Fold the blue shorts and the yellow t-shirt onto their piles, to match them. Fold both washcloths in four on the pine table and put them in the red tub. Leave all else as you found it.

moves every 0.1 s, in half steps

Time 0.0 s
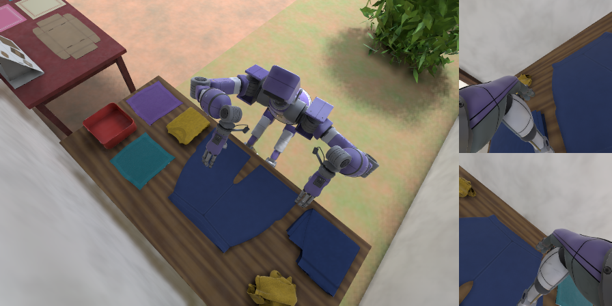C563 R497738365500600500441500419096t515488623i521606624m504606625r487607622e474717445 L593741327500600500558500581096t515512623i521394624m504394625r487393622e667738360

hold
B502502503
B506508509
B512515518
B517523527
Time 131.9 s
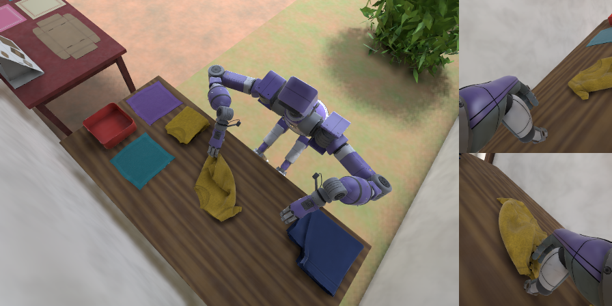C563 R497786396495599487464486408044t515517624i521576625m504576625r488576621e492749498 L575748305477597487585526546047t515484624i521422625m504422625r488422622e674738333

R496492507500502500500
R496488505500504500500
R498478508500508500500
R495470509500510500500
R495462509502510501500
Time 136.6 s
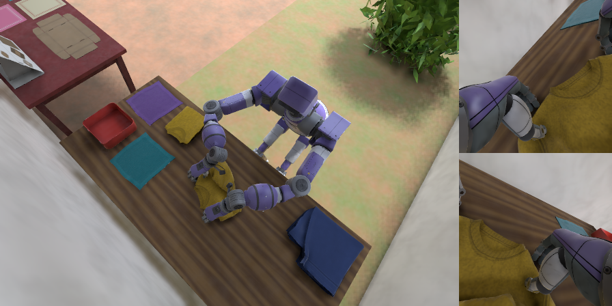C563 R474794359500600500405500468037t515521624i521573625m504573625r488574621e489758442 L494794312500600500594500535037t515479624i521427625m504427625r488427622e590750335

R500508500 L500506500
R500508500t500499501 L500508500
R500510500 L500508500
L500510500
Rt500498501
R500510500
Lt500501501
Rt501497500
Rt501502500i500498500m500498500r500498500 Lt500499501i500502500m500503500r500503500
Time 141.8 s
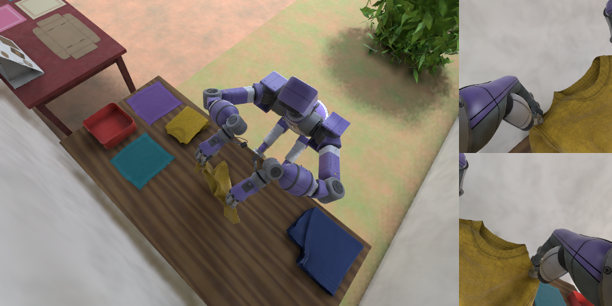C563 R482730354462589473428454448000t515540624i522551626m504548626r488547621e488733442 L512730313463589472572546552000t516461624i522448626m507451626r488454622e615729325

R509414490487490515500e507464496 L523412500487490515500
R508410488487490515500e506468500 L523412499487488515500
R507410490485490516500e506470500 L521410500487490515500
R506412487485488516500e507474498 L521412500485490514500
R504412487485488516500e511470493 L519412499485490516500
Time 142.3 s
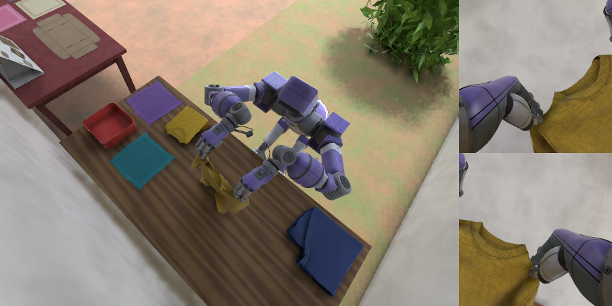C563 R483706350454578458441438448000t515540624i522551626m504548626r488547621e490724441 L517705312454578458559562551000t516461624i522448626m507451626r488454622e618720327

R505412485485490516500e511472493 L517412499485490516500
R505410485485490516500e513468491 L518410497485490516500
R505412485487490515500 L518412497485490514500
R503414484485490514500 L518414497487490515500
R504430487488492513500 L513430500490492514500
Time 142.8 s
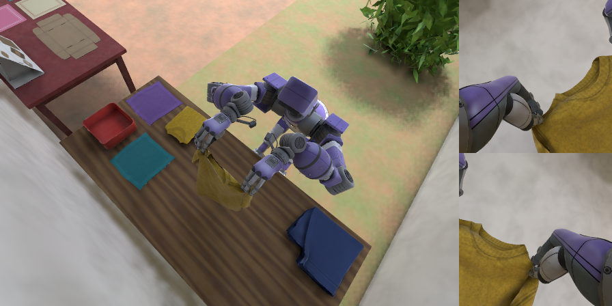C563 R484681346448565445455424452000t514540624i522551626m504548626r488547621e494716438 L522681311448565444545576547000t516460624i522448626m507451626r488454622e617712330

R500454492491494510500 L509454498491494508500
R500478494 L502476499494496505500
R501494498
R500500500
hold
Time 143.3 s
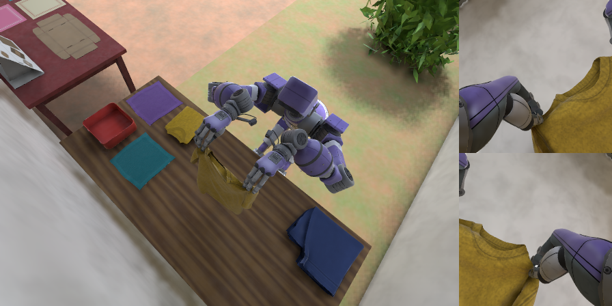C563 R485677345447562442459422454000t514540624i522551626m504548626r488547621e495715437 L523676311448562441541579546000t516460624i522448626m507451626r488454622e617710331

hold
hold
hold
hold
hold
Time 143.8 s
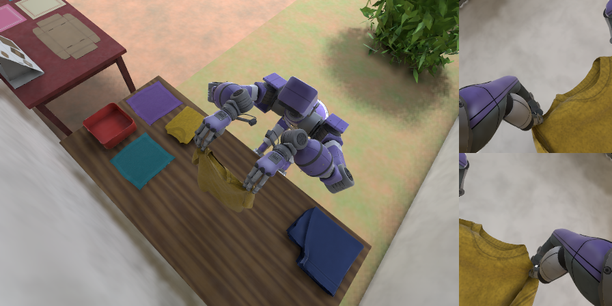C563 R484677345447562442459422454000t514540624i522551626m504548626r488547621e495715437 L523676311448562441541579546000t516460624i522448626m507451626r488454622e617710331

hold
hold
hold
hold
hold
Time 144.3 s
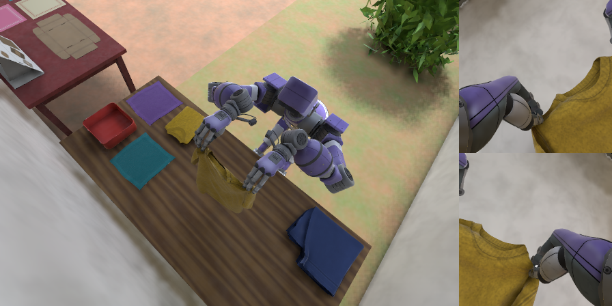C563 R484677345447562442459422454000t514540624i522551626m504548626r488547621e495715437 L523676311448562441541579546000t516460624i522448626m507451626r488454622e617710331

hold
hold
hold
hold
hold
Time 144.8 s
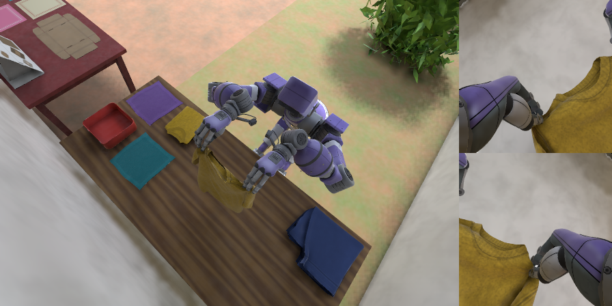C563 R484677345447562442459422454000t514540624i522551626m504548626r488547621e495715437 L523676311448562441541579546000t516460624i522448626m507451626r488454622e617710331

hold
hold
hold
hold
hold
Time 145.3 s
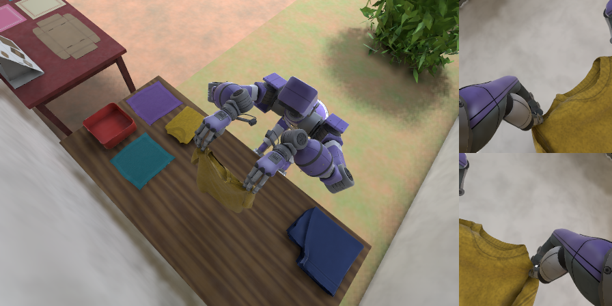C563 R484677345447562442459422454000t514540624i522551626m504548626r488547621e495715437 L523676311448562441541579546000t516460624i522448626m507451626r488454622e617710331

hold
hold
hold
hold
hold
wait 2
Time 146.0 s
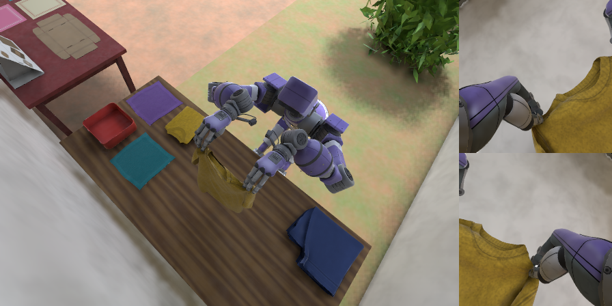C563 R484677345447562442459422454000t514540624i522551626m504548626r488547621e495715437 L523676311448562441541579546000t516460624i522448626m507451626r488454622e617710331

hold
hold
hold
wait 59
B494499501
B481496504
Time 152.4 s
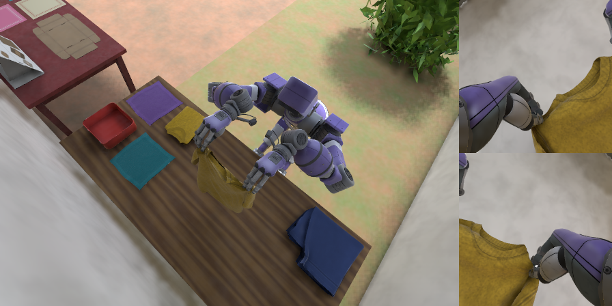C563 R485677345447562442459422454000t514540624i522551626m504548626r488547621e496715438 L523677311448562441541579546000t516460624i522448626m507451626r488454622e617710332

B468494506
B462493507
B469494505
B485497502
hold
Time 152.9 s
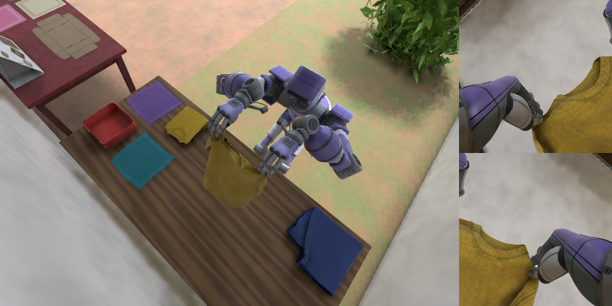C563 R496676358448561441460421453000t514540624i522551626m504548626r488547621e504715449 L535675324449561440540579546000t516460624i522448626m507451626r488454622e628710345

L493508488
hold
hold
hold
hold
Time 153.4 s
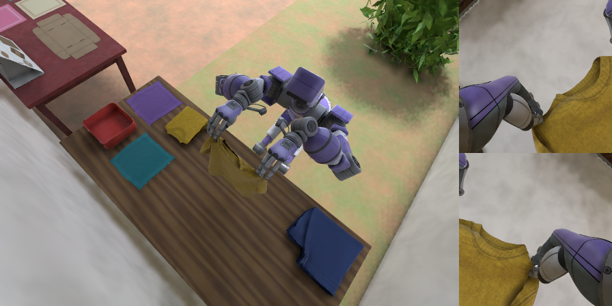C563 R495677356448562441460421453000t514540624i522551626m504548626r488547621e503715448 L533676322449562440540579546000t516460624i522448626m507451626r488454622e627710344

hold
hold
hold
hold
hold
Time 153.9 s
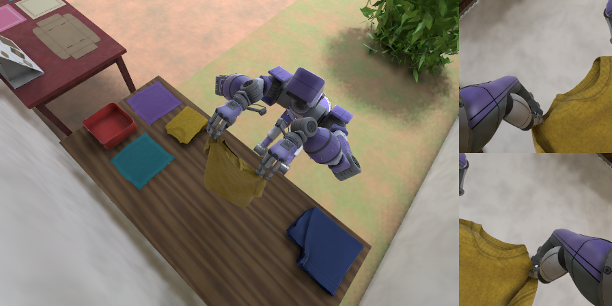C563 R495677356448562441460422453000t514540624i522551626m504548626r488547621e503715448 L533676322449562440540579547000t516460624i522448626m507451626r488454622e627710344

hold
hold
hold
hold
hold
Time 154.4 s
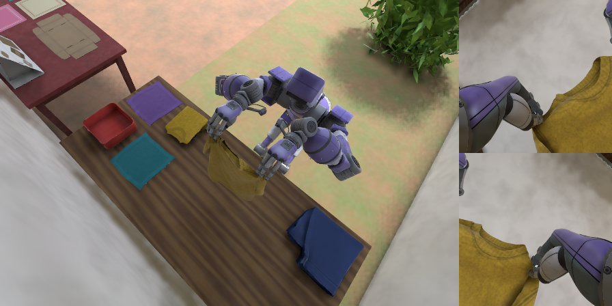C563 R495677356448562441460422453000t514540624i522551626m504548626r488547621e503715448 L533676322449562440540579547000t516460624i522448626m507451626r488454622e627710344

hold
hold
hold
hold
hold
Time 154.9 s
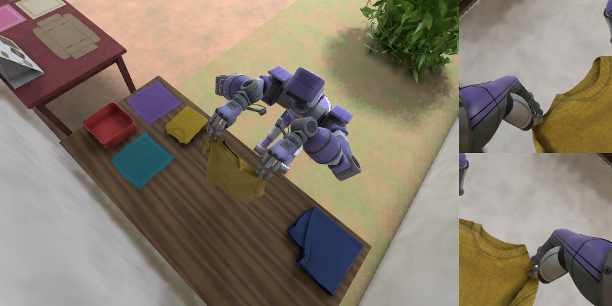C563 R495677356448562441460422453000t514540624i522551626m504548626r488547621e503715448 L533676322449562440540579547000t516460624i522448626m507451626r488454622e627710344

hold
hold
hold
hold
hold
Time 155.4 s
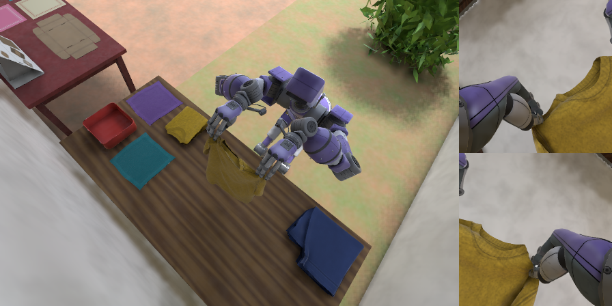C563 R495677356448562441460422453000t514540624i522551626m504548626r488547621e503715448 L533676322449562440540579547000t516460624i522448626m507451626r488454622e627710344

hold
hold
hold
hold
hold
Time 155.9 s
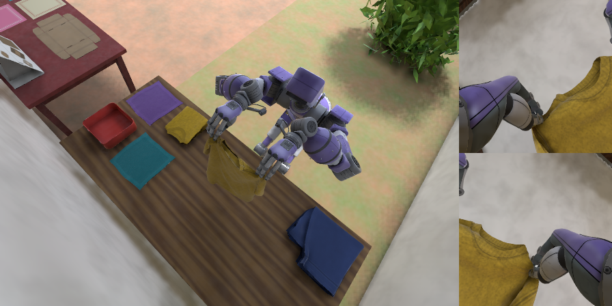C563 R495677356448562441460422453000t514540624i522551626m504548626r488547621e503715448 L533676322449562440540579547000t516460624i522448626m507451626r488454622e627710344

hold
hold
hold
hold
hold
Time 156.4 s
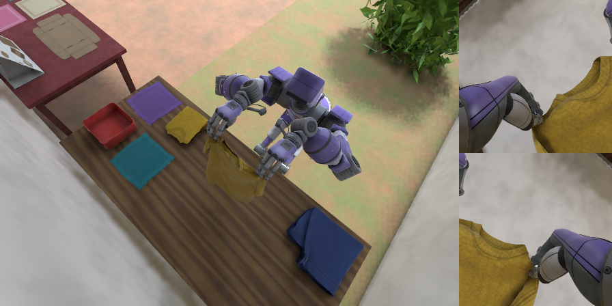C563 R495677356448562441460422453000t514540624i522551626m504548626r488547621e503715448 L533676322449562440540579547000t516460624i522448626m507451626r488454622e627710344

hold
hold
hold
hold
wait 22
R497500497 L497500497
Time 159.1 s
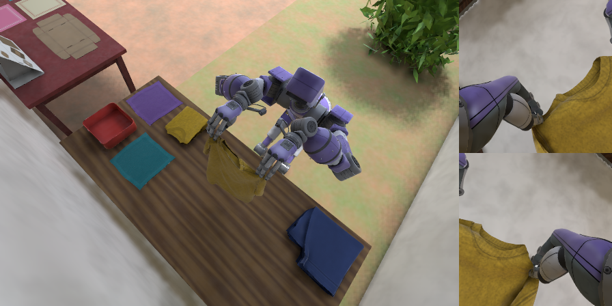C563 R495677356448562441460422453000t514540624i522551626m504548626r488547621e503715448 L533676322449562440540579547000t516460624i522448626m507451626r488454622e627710344

R481500480 L481500480500502500500
R460502459498498501500 L461502457498504501500
R439504438497496503500 L440504434497504503500
R430504427497494503500 L430506425497506503500
R432506428495494503500e522502461 L432506426497506503500e449504516
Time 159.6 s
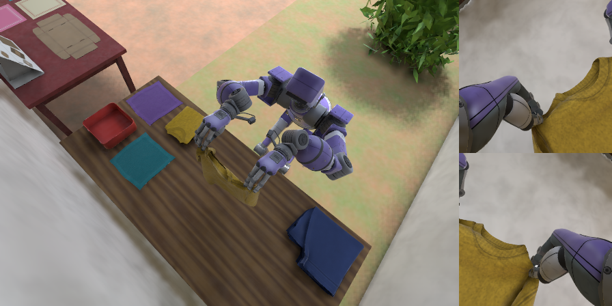C563 R483677343449561439462421453000t514540624i522551626m504548626r488547621e506716441 L522677310446560441541580544000t516460624i522448626m507451626r488454622e618712346

R436508433495494503500e524498461 L436508429496506505500e450502521
R444508444494494505500e525498459 L444508442496506505500
R449510447494494505500e528498460 L449512447496506505500
R455512455495496503500 L455514453494506505500
R463512462495496503500 L464514458494506505500
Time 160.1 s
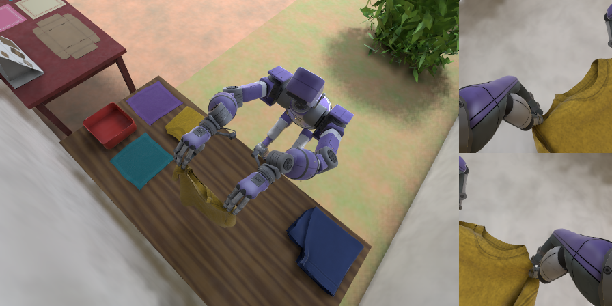C563 R468680328451558435466418454000t514540624i522551626m504548626r488547621e514715431 L506680294441557443541582540000t516460624i522448626m507451626r488454622e605713352

R471514471494494505500 L472516467496506505500
R478518477494494505500 L478518475496506505500
R484520485495496503500 L484520483497506503500
R490522491495496503500 L492522491497506503500
R498534499500496500500 L501534498500506500500
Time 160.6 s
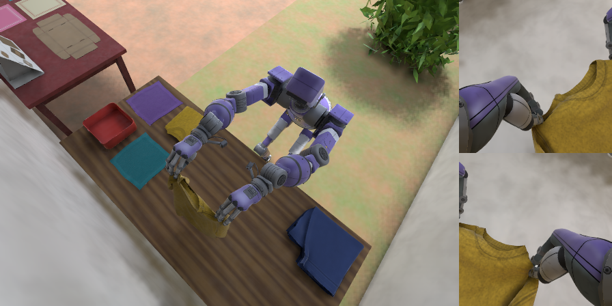C563 R462685322453554430470416456000t514540624i522551626m504548626r488547621e517717426 L501685288436554445540584535000t516460624i522448626m507451626r488454622e599715355

R505548506503496497500 L505550504503506497500
R511562514505496497500 L511564512503504497500
R513570519505494497500 L516570517504504495500
R517568520507496496500e461546541 L517566520506504493500e546540464
R519558520508498494500 L518556522507502492500e538528476
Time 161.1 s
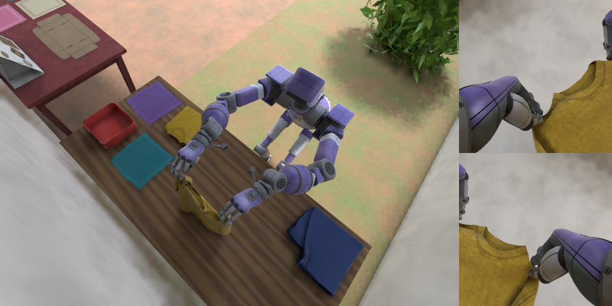C563 R465701325457558431470418451000t514540624i522551626m504548626r488547621e506730435 L504701291436558449545582536000t516460624i522448626m507451626r488454622e610727344

R524552526511500493500 L524554526507500490500e540522478
R525550528511500493500 L525550528507500490500e535522481
R526546531511498493500 L526546531507500490500e538520484
R530546534511498493500 L530544534509502492500
R533546537511500493500 L533546537509502490500
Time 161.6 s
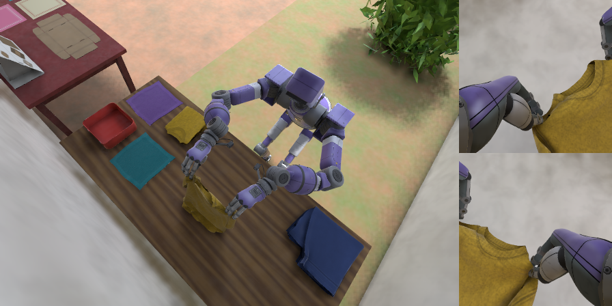C563 R473716334461566436465425444000t514540624i522551626m504548626r488547621e499738444 L511715299441566453552575541000t516460624i522448626m507451626r488454622e621734339

R535540537510500495500 L535542537507500490500
R536542540512500495500 L536542540507500490500
R536542540512500493500 L536542542509500490500
R538542540511500493500e488508532 L536542542509500490500
R538542542511500493500e490506535 L536542540507500490500
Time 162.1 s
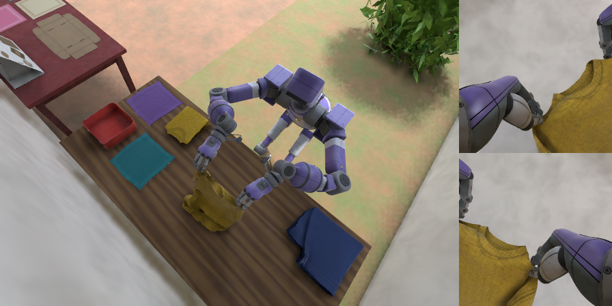C563 R483727345464574443461432437000t514540624i522551626m504548626r488547621e496743454 L521727310447574458558567546000t516460624i522448626m507451626r488454622e630738336

R536542542511498493500 L538540540507500490500
R536540540511498493500 L536542542509500490500
R535544537512500493500 L534544539509500490500
R533542535512500493500 L533542537507500490500e526504497
R533546537512500493500 L531544536508500488500e523500499
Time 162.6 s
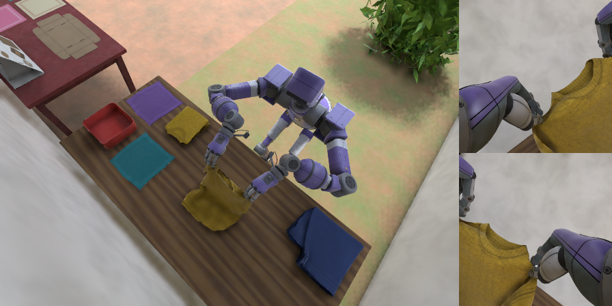C563 R493739356469581450457441431000t514540624i522551626m504548626r488547621e494747461 L531739322454581463563559551000t516460624i522448626m507451626r488454622e638741335

R532546534513502491500 L531544536510498488500
R532546534513502491500 L531548536510498488500
R532548534513502491500 L532548534510498486500
R532546534513502491500 L530546534510498486500
R532546534513504491500e499502512 L530546534510498488500
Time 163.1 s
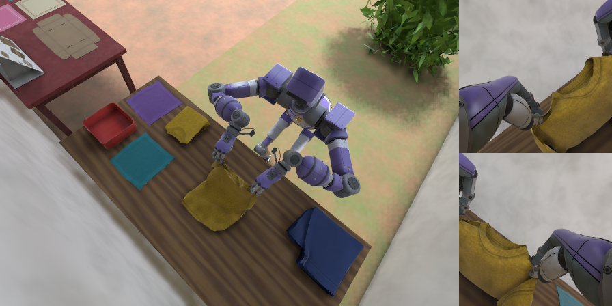C563 R501752366475588460452453426000t514540624i522551626m504548626r488547621e493750466 L540752332464588470568547557000t516460624i522448626m507451626r488454622e643744335

R532546534513504491500 L531548536510498488500
R530544534513502491500 L529546536512498489500
R530546534513502491500 L530546534510498488500e506504502
R530548532513502491500 L530546534510498488500e508504500
R530548532513502491500 L530548534510498488500e508506500
